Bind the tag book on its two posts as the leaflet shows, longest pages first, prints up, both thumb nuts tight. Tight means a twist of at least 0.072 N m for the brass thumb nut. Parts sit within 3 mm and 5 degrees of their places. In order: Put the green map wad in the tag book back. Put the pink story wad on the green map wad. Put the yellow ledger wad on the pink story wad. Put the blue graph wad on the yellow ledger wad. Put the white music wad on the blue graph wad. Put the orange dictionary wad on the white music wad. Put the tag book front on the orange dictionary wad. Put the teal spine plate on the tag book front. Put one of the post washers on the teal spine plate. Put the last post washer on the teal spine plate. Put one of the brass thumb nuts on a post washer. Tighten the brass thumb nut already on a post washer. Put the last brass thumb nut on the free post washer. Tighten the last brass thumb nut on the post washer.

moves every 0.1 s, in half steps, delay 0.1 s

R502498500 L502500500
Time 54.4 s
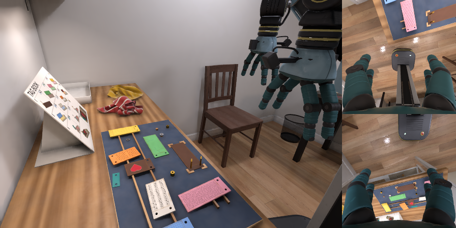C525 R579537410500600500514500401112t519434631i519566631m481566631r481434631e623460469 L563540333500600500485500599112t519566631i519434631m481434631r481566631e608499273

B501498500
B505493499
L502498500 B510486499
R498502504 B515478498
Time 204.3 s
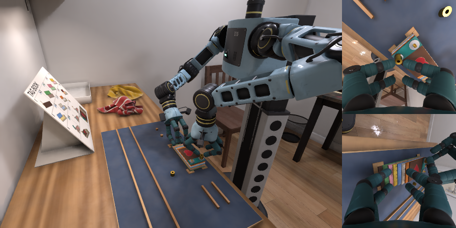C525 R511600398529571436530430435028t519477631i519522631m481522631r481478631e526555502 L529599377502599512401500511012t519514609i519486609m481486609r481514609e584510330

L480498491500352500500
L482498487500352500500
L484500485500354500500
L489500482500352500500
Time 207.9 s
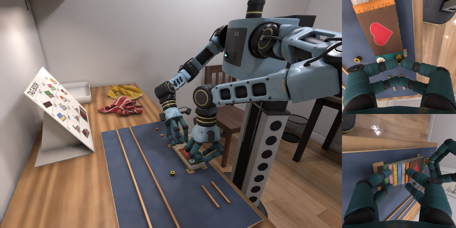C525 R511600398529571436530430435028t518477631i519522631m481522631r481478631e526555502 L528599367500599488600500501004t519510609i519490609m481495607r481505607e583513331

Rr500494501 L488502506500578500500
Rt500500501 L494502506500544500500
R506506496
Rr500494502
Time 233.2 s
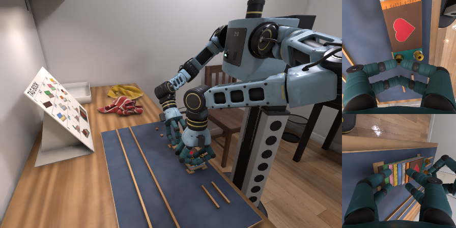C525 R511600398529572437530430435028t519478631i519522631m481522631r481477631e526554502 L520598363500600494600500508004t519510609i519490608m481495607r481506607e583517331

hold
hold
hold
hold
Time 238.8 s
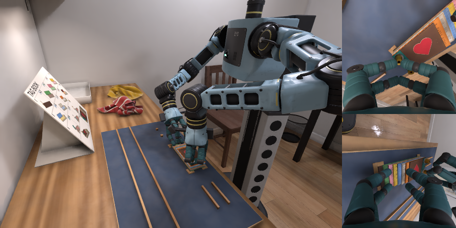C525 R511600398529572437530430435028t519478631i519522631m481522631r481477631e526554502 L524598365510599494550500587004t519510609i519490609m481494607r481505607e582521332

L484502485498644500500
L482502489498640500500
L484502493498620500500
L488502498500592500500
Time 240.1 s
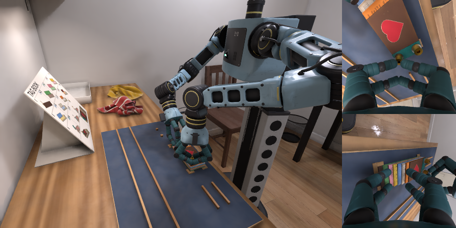C525 R511600398529572437530430435029t519477631i519522631m481522631r481477631e526554502 L519598363499599488600500492004t519510609i519490609m481494607r481505607e582519331

L518502503500396500500t500505500i500495500m500496500r500504500
L520500507500372500500r500504499
Rt500498501 L522500511500362500500t500502500
L520500515500358500500i500500501m500496500r500505500
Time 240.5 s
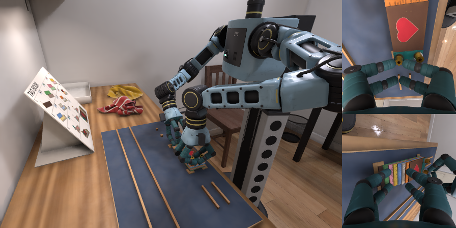C525 R511600398529572437530430435029t519477631i519522631m481522631r481478631e526554502 L522598363506599490587500550013t519514609i519486609m481490608r481509607e582521332

Rr500497501 L515500519500358498500m500496501r500504501
L511498520500356498500
L507498522500356498500m500498501r500502501
L501500522500356500500e506508502
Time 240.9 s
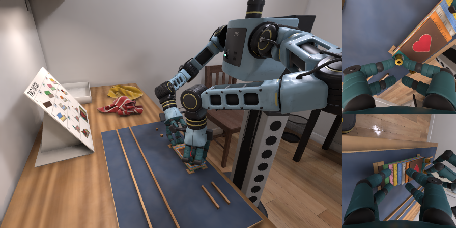C525 R511600398529572437530430435028t519477631i519522631m481522631r481478632e526554502 L525598367512599498521500598012t519514609i519486609m481487608r481513608e582522332

L497500522500358500500r500501501
Rr500497500 L493500522500358500500
L489498520500356500500
L485498516500356500500
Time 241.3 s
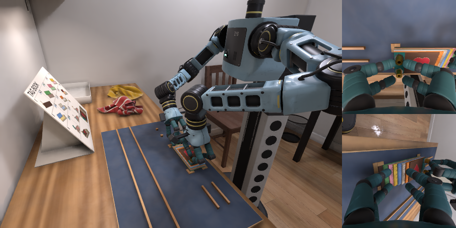C525 R511600398529572437530430435028t519477631i519522631m481522631r481478631e526554502 L524599370510599507441500581012t519514609i519486609m481486609r481514609e583522332

L482498511500356500500
L480498507500356500500
Rt499498501 L480500503500356500500
L480500499500358500500
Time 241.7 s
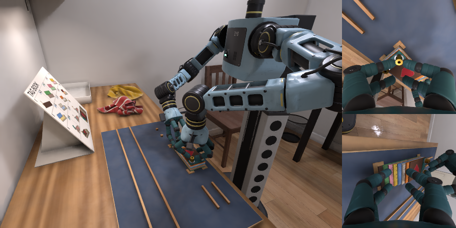C525 R511600398529572437530430435028t519477631i519522631m481522631r481477631e526554502 L520598372501599511400500509012t519514609i519486609m481486609r481514609e584520331

Rr500497501 L480498495502358500500
Rt500498501 L482498491502356500500
L484500487502356500500
L489500484500356500500
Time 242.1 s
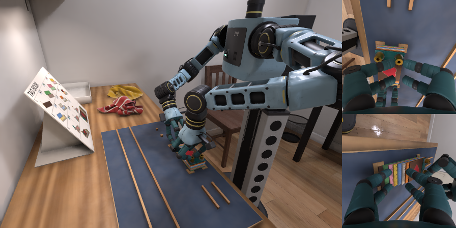C525 R511600398529572437530430435028t518478631i519522631m481522631r481477631e526554502 L516598371492599509427500432012t519514609i519486609m481486609r481514609e584518331

L493500480500356500500
Rt500497501 L497498478500356500500
L503500478500356500500
L505498480500370500500t500496500i500505499m500505500r500495500
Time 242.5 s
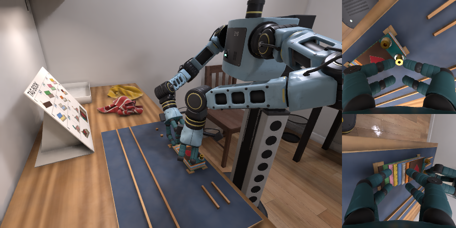C525 R511600398529572437530430435028t518478631i519522631m481522631r481477631e526554502 L515598368488599500502500400012t519514609i519486609m481486609r481514609e584520332

L507498484500392500500
Lt500496501i500505500r500495500
L502500500500494500500t500501500i500499500m500505500r500495500
Rt501497501 L498502508500550500500t500501500i500499500m500505500r500495500
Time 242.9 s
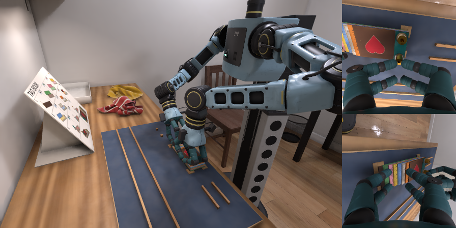C525 R511600398529572437530430435028t518478631i519522631m481522631r481477631e526554502 L516598365490599494555500416005t519511609i519490609m481490609r481509609e585522332

Rr500497502 L497502516500596500500r500495500
L497500520500626502500t500498499i500503498m500501498r500498498
L501500522500638502500t500497499i500505498m500502497r500498497
L505500522500642502500r500498497
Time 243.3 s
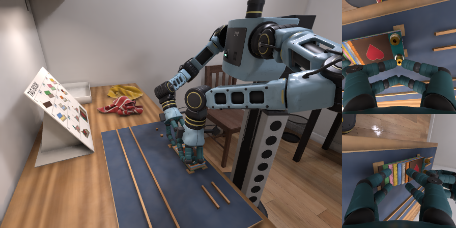C525 R511600398529572437530430435028t519477631i519522631m481522631r481477632e526554502 L515598368488599500503500400005t519511608i519490608m481493609r481506609e584519331

L509500522500644502500t500497499i500504498m500503498r500497497
L513502520500644500500i500505497m500503498
Rt500497500r500497501 L517502517500644500500t500496498m500504498r500496497
L520502513500644500500i500506496m500504497
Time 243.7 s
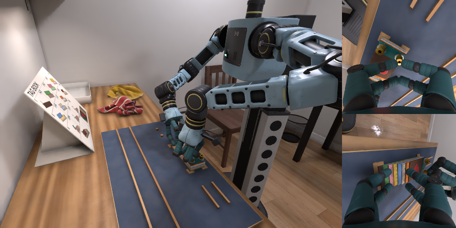C525 R511600398529572437530430435028t519477631i519522631m481522631r481477632e526554502 L517598371492599508428500431004t519511608i519490608m481494608r481506608e584519331

Rr500497500 L522502509500644500500t500495497m500505496r500495496
L524502505502644500500i500508495
L524502501502644500500
Rt499498501 L524502497502644500500t500494496i500509494m500506496r500494495
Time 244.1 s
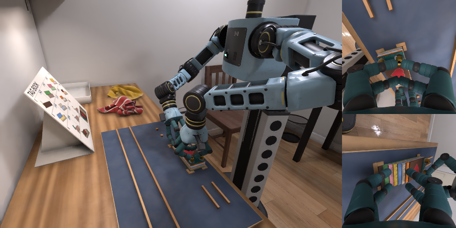C525 R511600398529572437530430435028t519477631i519522631m481522631r481477631e526554502 L520598372501599511400500508004t519510608i519490608m481494607r481506607e583520332

L522502493500642500500
Rr500498501 L518502489500642500500i500510493m500507495r500493495
L517502485500644500500t500493495r500492494
L513502482500644500500
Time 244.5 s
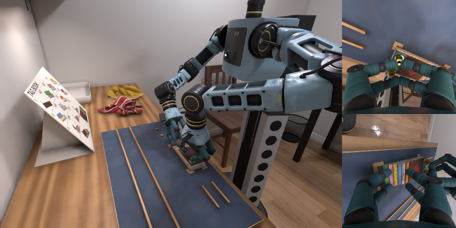C525 R511600398529572437530430435028t518478631i519522631m481522631r481477631e526554502 L524598370509599507440500580004t519510608i519490608m481494607r481505607e583521332

L509502480500644500500
L503502480500644498500
Rt500497501 L499502480500644498500
L495502482500644500500
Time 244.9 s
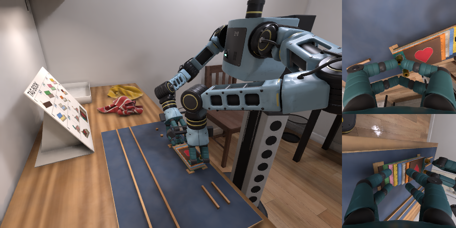C525 R511600398529572437530430435028t518478631i519522631m481522631r481478631e526554502 L524598367511599498520500598004t519510608i519490608m481494607r481505607e582522332

L491502484500644500500
L486502486498644500500
L484502489498644500500
L484502493498632500500
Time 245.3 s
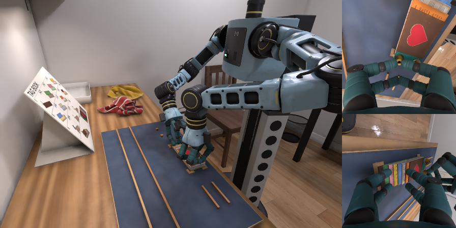C525 R511600398529572437530430435028t518478631i519522631m481522631r481477631e526554502 L522598363506599490586500551004t519510608i519490608m481494607r481505607e582520332

L486502498498610500500
L490500500498576500500
L496502500500542500500
hold
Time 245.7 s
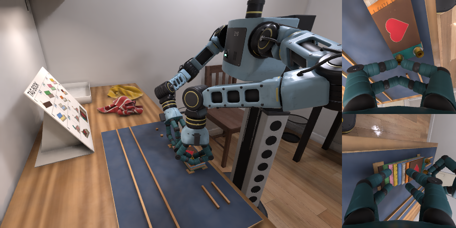C525 R511600398529572437530430435028t518478631i519522631m481522631r481478631e526554502 L519598363499599488600500493004t519510608i519490608m481494607r481505607e582519331

Rr500497502
hold
Rt501497501
Rr500497501 L502500500498496500500t500495497i500508495m500506496r500494496
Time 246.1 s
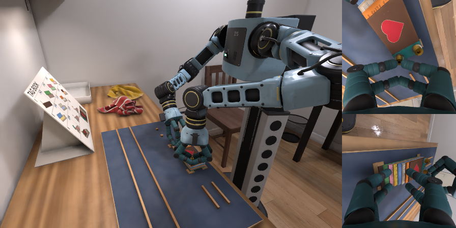C525 R511600398529572437530430435028t519477631i519522631m481522631r481478632e526554502 L519598363499599489599500488004t519510608i519490608m481494607r481505607e582519331

L506500500498476500500t500498499i500503498m500502499r500498499
L510502500500450500500t500501500i500499500m500499500r500501500
L516502503500412500500t500503500i500496500m500497500r500503500
L520502505500384500500t500504500i500496500m500496499r500504499
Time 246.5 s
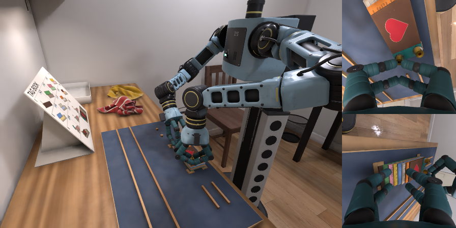C525 R511600398529572437530430435028t519477631i519522631m481522631r481478631e526554502 L520598363501599489599500513006t519511608i519489608m481493608r481507608e582520332

Rt500497501 L522500509500366500500
L520498513500360500500t500501500m500497500r500503500
L517498517500358498500m500496501r500504501
Rr500497500 L513500518500356498500r500504501e504514502
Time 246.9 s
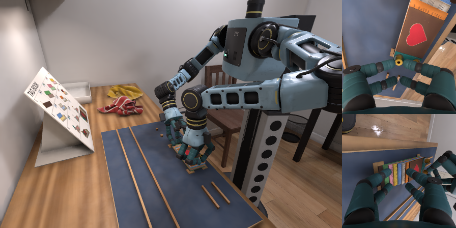C525 R511600398529572437530430435028t519477631i519522631m481522631r481478631e526554502 L524599365509599493559500580012t519514608i519486608m481489607r481511608e582521332

L509500522500356498500t500500501i500500501m500497502
Rt499497500 L505500522500356500500r500502501
L499498522500356500500
L495498522500358500500
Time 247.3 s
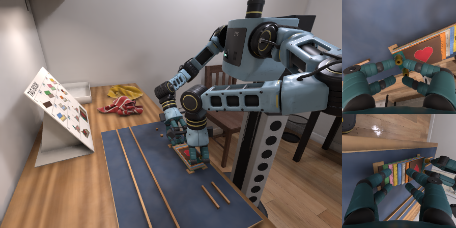C525 R511600398529572437530430435028t518477631i519522631m481522631r481477631e526554502 L525599369511599503479500598012t519514609i519486609m481486609r481514609e582522332

L489498522500358498500
L487500520500358498500
L484500513500356498500
L482500509500356500500
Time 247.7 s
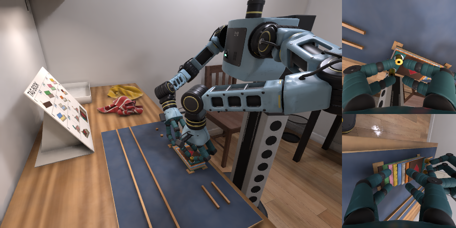C525 R511600398529572437530430435029t518477631i519522631m481522631r481477631e526554502 L522599372506599510413501550012t519514609i519486609m481486609r481514609e583521332

L480498505500356500500
Rt500498501r500498501 L480498501500356500500
L478498497500356500500
Rr500498502 L480500493500356500500
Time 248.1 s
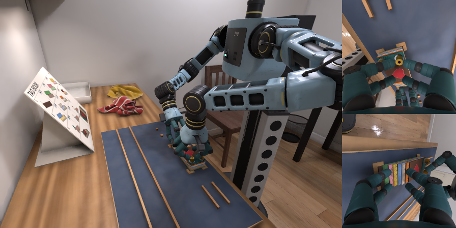C525 R511600398529572437530430435028t518477631i519522631m481522631r481477631e526554502 L518599372497599511405500468012t519514609i519486609m481486609r481514609e584519331

L484500489500358500500
L486500486500358500500
L491498482500358500500
Rr500497501 L495498480500356500500e506516502
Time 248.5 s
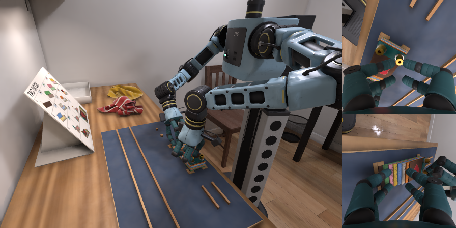C525 R511600398529572437530430435028t518477631i519522631m481522631r481478631e526554502 L515599370490599505460500408012t519514609i519486609m481486609r481514609e584519331

L501498478500356500500
Rt501498501 L503500478500360500500t500495500i500505500m500505500r500495500
L505500480500380500500
L506500486500410500500t500497500i500505500m500505500r500495500
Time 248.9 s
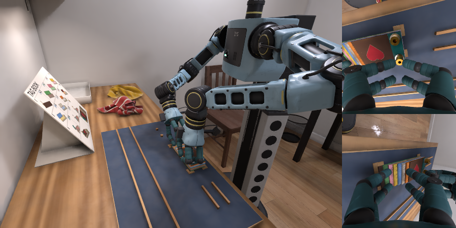C525 R511600398529572437530430435028t519478631i519522631m481522631r481478631e526554502 L515598366489599496539500408006t519511610i519489609m481489609r481511609e585522332

L504500496500464500500t500501500i500500499m500505500r500495500
L500502504498520500500m500505500r500495500
Rt500497501 L498502512498576502500t500499499i500501499m500501500r500499500
L497500520500614502500t500496497i500505497m500503497r500498497
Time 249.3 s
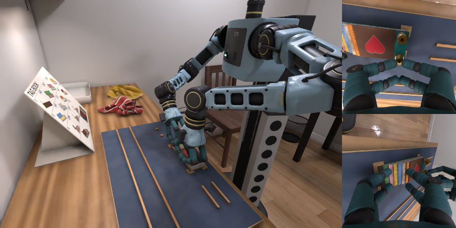C525 R511600398529572437530430435028t519478631i519522631m481522631r481478631e526554502 L515599366489599495540500408006t519512609i519489609m481493610r481507609e585523332

L499500522500634502500t500496498r500498497
L503500524500640500500
Rr500497500 L507500522500642500500i500505498
Rt499497501 L511500520500642500500t500496498r500497498
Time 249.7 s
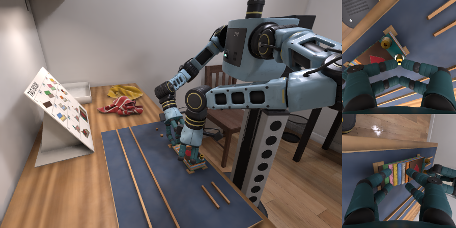C525 R511600398529572437530430435028t519478631i519522631m481522631r481477631e526554502 L515598370489599504462500407004t519511609i519491608m481494608r481507608e584520331

L515500519502644502500i500506497m500503498
L520502515502644502500t500495497i500506496m500504497r500496497
L522502511500644500500
Rt500497500 L524502507500644500500i500508495m500505496r500495496
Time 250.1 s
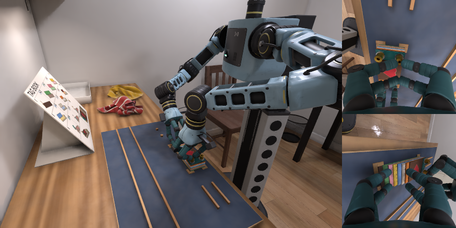C525 R511600398529572437530430435028t518478631i519522631m481522631r481477631e526554502 L518598372496599511406500467004t519511609i519491608m481494608r481506607e584519331

L524502503500644500500t500494496m500506496r500494496
L524502499502644500500i500509494m500506495
L522502493500644500500
Rr500498501 L520502491500644500500t500493495i500510493m500507494r500493495
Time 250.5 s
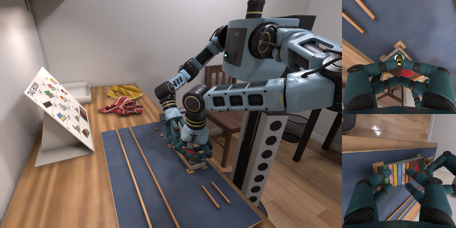C525 R511600398529572437530430435029t518477631i519522631m481522631r481477631e526554502 L522598372506599510413500549004t519511609i519491608m481495607r481506607e583521332

L516502487500644500500
Rt500498501 L513502484500644500500
Rr500498502 L509502482500644500500
L505500480500644500500
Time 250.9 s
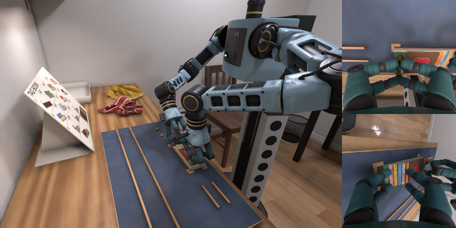C525 R511600398529572437530430435028t518477631i519522631m481522631r481477631e526554502 L524598369511599502478500598004t519510609i519490608m481495607r481506607e582522332

L499502480500644498500
L495502482500644498500
L491502484500644500500
L486502486500644500500
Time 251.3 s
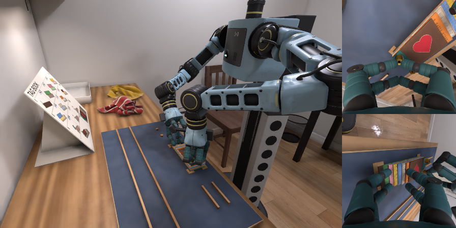C525 R511600398529572437530430435028t518477631i519522631m481522631r481478631e526554502 L524599365509599493558500581004t519510609i519490608m481495607r481506607e582522332

Rt500498501 L484502489498644500500
L482500493498640500500
L484500497498620500500
Rr500497501 L488500500500594500500
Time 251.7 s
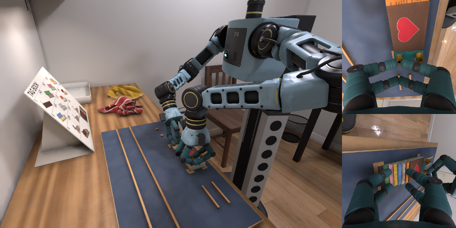C525 R511600398529572437530430435028t519478631i519522631m481522631r481478631e526554502 L520599363502599488599500515004t519510609i519490608m481495607r481506607e582520332

L492500502500558500500
hold
hold
hold
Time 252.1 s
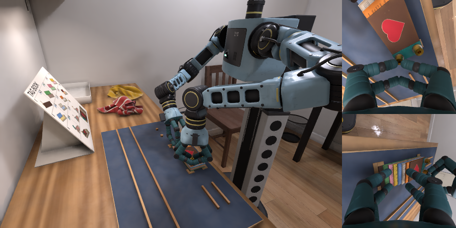C525 R511600398529572437530430435028t519478631i519522631m481522631r481478631e526554502 L519599363499599489599500489004t519510609i519490608m481495607r481506607e582520331

Rr500497500
hold
L504500502498488500500t500496497i500506496m500504497r500496497
L508500502498466500500t500500501i500499500m500501500r500501500
L512500502500432500500t500502500i500498500m500498500r500502500
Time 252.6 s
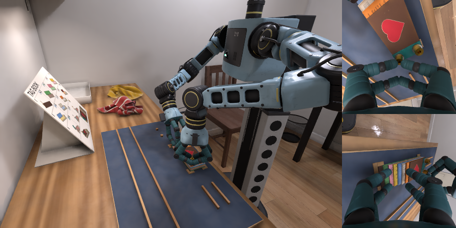C525 R511600398529572437530430435028t519478631i519522631m481522631r481477631e526554502 L519599363499599488600500493004t519510609i519490608m481494607r481506607e582520332

L518502505500398500500t500505500i500496500m500496500r500504500
L520502507500374500500i500496500
Rt500497500 L522500511498362500500t500502500i500498500m500495500r500504500
L520498515498358500500m500495501r500504501
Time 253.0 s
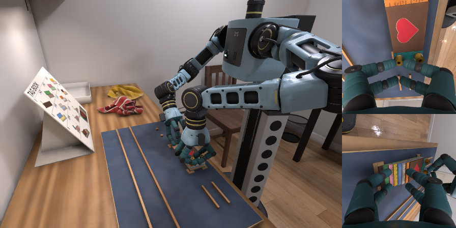C525 R511600398529572437530430435028t519478631i519522631m481522631r481477631e526554502 L522599364506599490587500549012t519515609i519487608m481491607r481510607e582521332

L515498519500356500500
L511498520500356500500r500503501
L505500522500358500500i500499501r500502501
Rr500498501 L501500522500358498500m500499501
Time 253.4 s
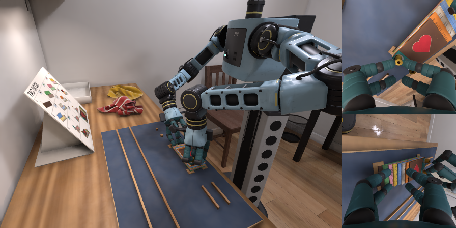C525 R511600398529572437530430435028t519477631i519522631m481522631r481477631e526554502 L524599367511599497521500598012t519514609i519486608m481487608r481513608e582522332

Rt500497501 L497500522500356500500e506506502
Rr500498502 L493498522500356500500
L489498520500356500500
L485498518500358500500
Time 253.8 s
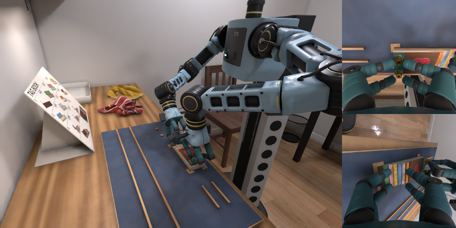C525 R511600398529572437530430435029t519477631i519522631m481522631r481477631e526554502 L524599371510599507441500581013t519514609i519486609m481486609r481514609e583522332

L482498511500358500500
Rt500498501 L482500507500358500500
L480500503500356500500
Rr500497501 L480500499502356500500
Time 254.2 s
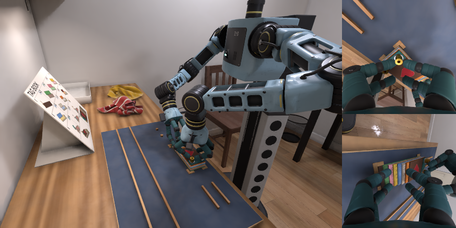C525 R511600398529572437530430435028t519477631i519522631m481522631r481478631e526554502 L520599373501599511401500510013t519514609i519486609m481486609r481514609e584520332

L480498493502356500500
L482498489500356500500
L484498485500356500500
L489500484500358500500
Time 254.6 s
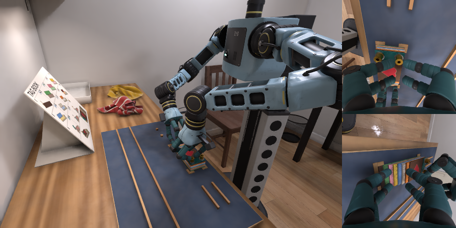C525 R511600398529572437530430435028t519477631i519522631m481522631r481478631e526554502 L516599371492599509427500432013t519514609i519486609m481486609r481514609e584519331

L493500480500358500500
Rr500497500 L497500480500356500500
L501500478500356500500
L505498480500368500500t500495500i500505500m500505500r500495500
